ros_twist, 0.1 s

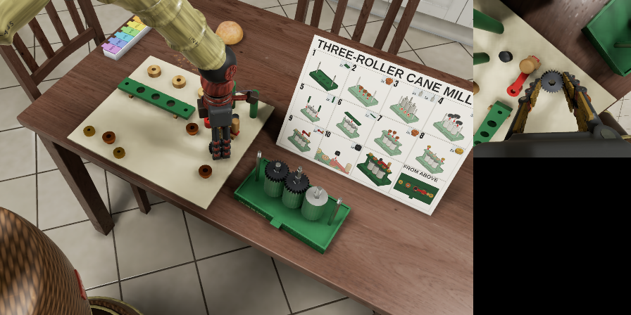R 612 227 31, 0 0 -100, -26 -97 0, 49. Camera 356 -373 898, 26 51 -82, 90 -44 1

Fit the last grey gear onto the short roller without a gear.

twist: {linear: {x: -0.002, y: 0.001, z: 0.022}, angular: {x: 0.00, y: 0.00, z: 0.00}}
gripper: {position: 0.043}
